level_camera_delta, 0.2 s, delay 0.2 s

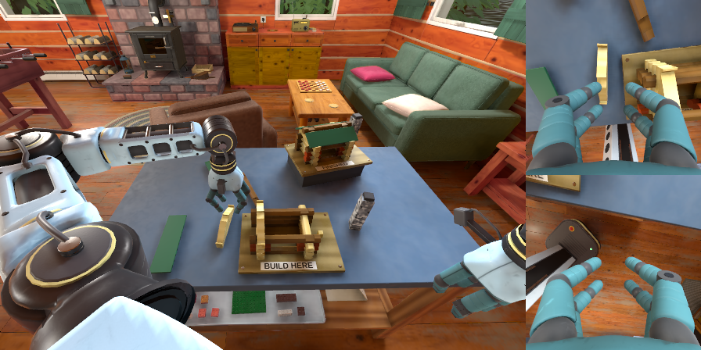R 331 382 124, 0 100 0, 98 0 20, 31, tips 19 -24 131, 19 24 131, -19 24 131, -19 -24 131. L -92 455 384, 0 100 0, 99 0 -11, 31, tips 18 24 131, 19 -24 131, -19 -23 131, -19 23 131. Base. Head 40 42. Camera 573, 0 67 74, 100 0 0

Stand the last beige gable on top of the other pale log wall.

R500500500500500500499i500500500m500500500r500500500 L475535502501503500499t500500500i500500500m500499500r500500500 B500500500 E499500
